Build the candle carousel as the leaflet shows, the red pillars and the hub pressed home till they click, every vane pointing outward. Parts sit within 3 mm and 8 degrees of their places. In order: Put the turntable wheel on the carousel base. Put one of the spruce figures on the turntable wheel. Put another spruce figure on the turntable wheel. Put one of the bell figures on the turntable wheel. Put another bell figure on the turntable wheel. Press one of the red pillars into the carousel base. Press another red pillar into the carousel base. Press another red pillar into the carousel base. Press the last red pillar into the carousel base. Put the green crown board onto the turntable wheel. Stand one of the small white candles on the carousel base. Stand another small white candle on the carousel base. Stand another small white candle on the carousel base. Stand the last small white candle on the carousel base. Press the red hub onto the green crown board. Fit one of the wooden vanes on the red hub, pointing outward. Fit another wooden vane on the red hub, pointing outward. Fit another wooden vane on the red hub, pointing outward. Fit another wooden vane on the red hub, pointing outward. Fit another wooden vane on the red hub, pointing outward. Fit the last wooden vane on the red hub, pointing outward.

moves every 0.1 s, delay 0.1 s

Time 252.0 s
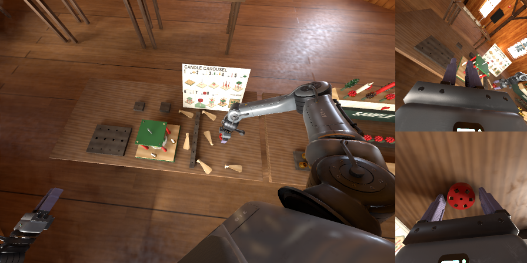C569 R546716323500600500486500401080e601596316 L362640243509531595588453507024e393567131 E465569

hold
hold
hold
R500500500501500500460
R500500500501500500460
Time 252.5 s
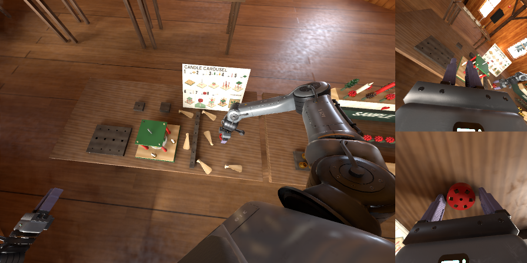C569 R546716323500600500486500401080e601596316 L362640243509531595588453507024e393567131 E465569

R501500500500500500460
hold
R500500500
R500500500500500500460
R500500500500500500490
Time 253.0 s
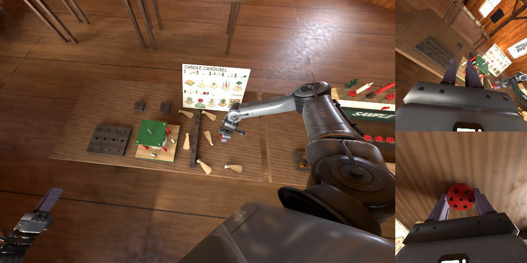C569 R546716323500600500486500401058e601596316 L362640243509531595588453507024e393567131 E465569

R500500500500500500490
R500500500500500500490
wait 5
R500489500
R498478500
R490469500500501500500e502485505
R479466499
R466468499500502500500
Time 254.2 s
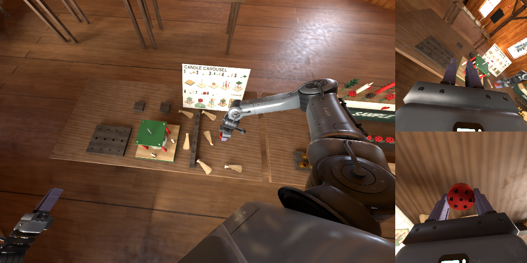C569 R543705323500600500485500401058e602590318 L362640243509531595588452507024e393567131 E465569

R457473498499503500500
R452475498499503499500
R451475498500502499500
R452475498500502500500
R453475498500503500500e458494509
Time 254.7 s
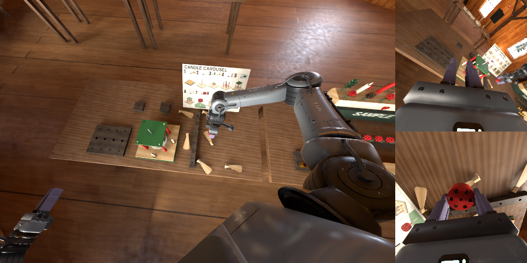C569 R519690322500600500480500402058e584591324 L362640243509531595588453507024e393567131 E465569

R452475498500503500500e453484510
R452475498500502500500e451475509
R453475498500502500500e451471506
R453475498500502500500e451475501
R452475498500502500500e453474497
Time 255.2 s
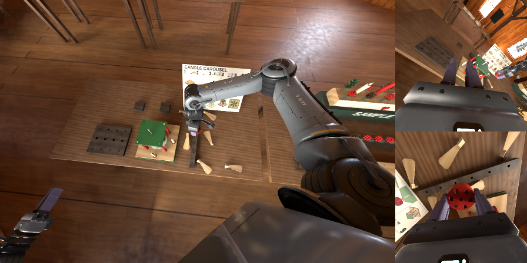C569 R493676321500600500475500403058e557579327 L362640243509531595588453507024e393567131 E465569

R452474498500503500500e453475493
R452474499500503500500e453475490
R453475498500502500500e453470486
R453475498501502500500e455474483
R452474498501503501500e457475478
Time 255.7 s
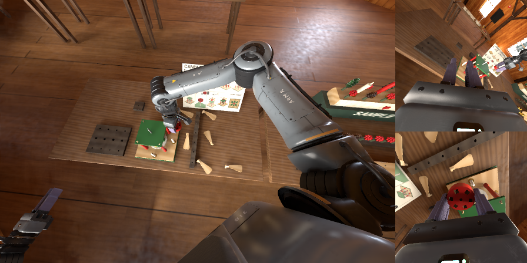C569 R466662320500600500471500404058e531563321 L362640243509531595588452507024e393566131 E465569

R453476498500503500500e457483474
R452474499500502500500e457489470
R452476498500502500500e456496465
R453479498501503500500e453499455
R459491498e455508450
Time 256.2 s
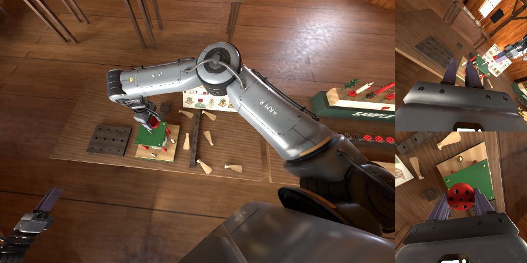C569 R437648319501600500465500406058e506559302 L362640243509531595588453507024e393567131 E465569

R465503499500502501500e459519447
R476515500500502501500e473522459
R485521500e489513481
R495520502501501500500e499505497
R500512503e501501503
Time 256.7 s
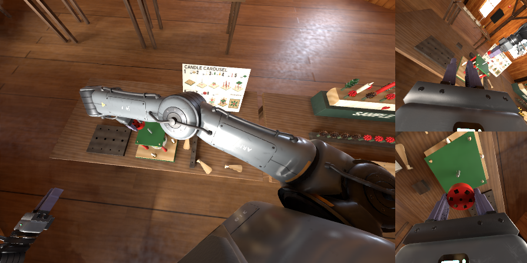C569 R426653318500600500464500407058e493566284 L362640243509531595588453507024e393567131 E465569

R501506502
hold
hold
hold
hold
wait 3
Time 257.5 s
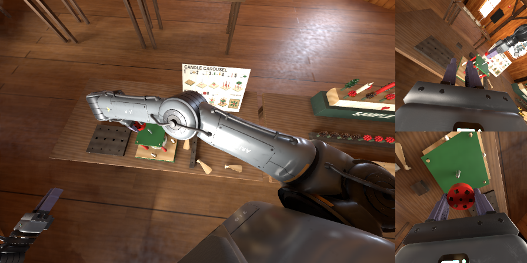C569 R426656319500600500463500407058e494566285 L362640243509531595588453507024e393567131 E465569

hold
R508502498
R516504495
R519503494
R518502493499500500500e518493527
R512502494
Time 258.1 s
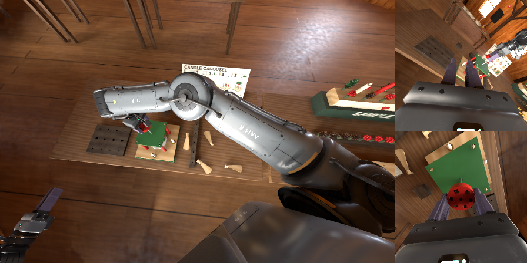C569 R433657316500600500463500407058e501561297 L362640243509531595588453507024e393567131 E465569

R506503497499499500500
R502503498
R501503500
R501502500
hold
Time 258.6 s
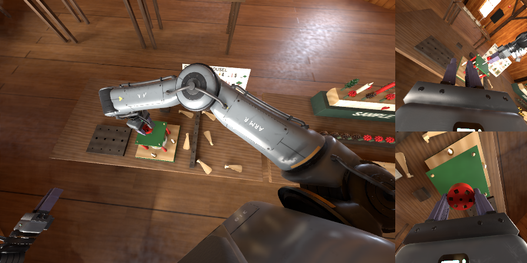C569 R435659315500600499464499407058e503562299 L362640243509531595588453507024e393567131 E465569

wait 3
R500501500
R500502500
R500503500501500500500
R499503500
R500503500
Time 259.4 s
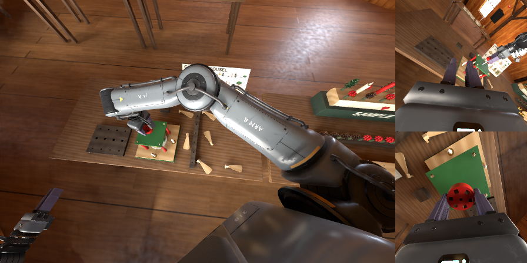C569 R435660315500600500463500407058e503562298 L362640243509531595588453507024e393567131 E465569

R500502500
hold
hold
R500503500
R500506500
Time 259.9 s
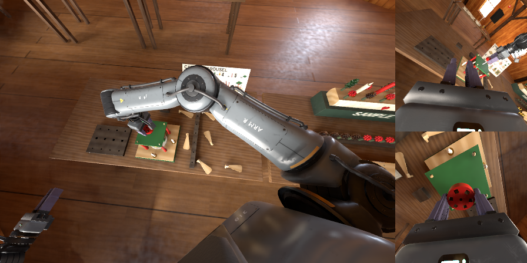C569 R435661315500600500464500407058e503563298 L362640243509531595588453507024e393567131 E465569

R500507500
R500507500
R500509500
R501511499
hold
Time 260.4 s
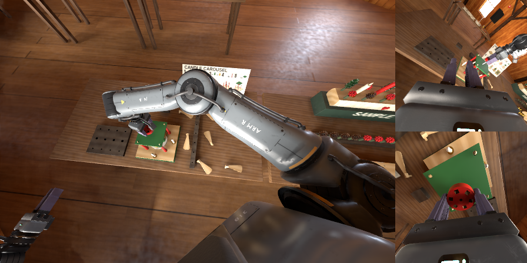C569 R434663315499600500464500407058e502565298 L362640243509531595588453507024e394567131 E465569

hold
hold
R502505498500500500512
R502501498
R502500499
hold
